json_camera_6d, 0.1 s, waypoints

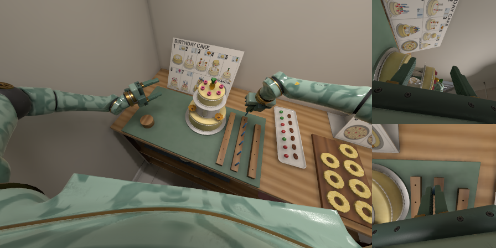R 328 -74 640, 3 30 95, 99 12 -7, 6. L -138 -178 609, 85 -45 28, -1 -54 -84, 72. Base. Camera 613, 0 -54 -84
{"right": {"position": [0.328, -0.074, 0.640], "rotation": [0.139, -0.946, 0.293, 0.990, 0.124, -0.068], "gripper": 0.006}, "left": {"position": [-0.138, -0.178, 0.609], "rotation": [-0.528, -0.713, 0.461, -0.009, -0.538, -0.843], "gripper": 0.072}, "base": [0.000, 0.000, 0.000]}

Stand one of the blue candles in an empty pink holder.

{"right": {"position": [0.276, -0.155, 0.592], "rotation": [0.134, -0.945, 0.298, 0.991, 0.119, -0.068], "gripper": 0.007}, "left": {"position": [-0.138, -0.178, 0.610], "rotation": [-0.525, -0.715, 0.462, -0.009, -0.538, -0.843], "gripper": 0.072}, "base": [0.000, 0.000, 0.000]}
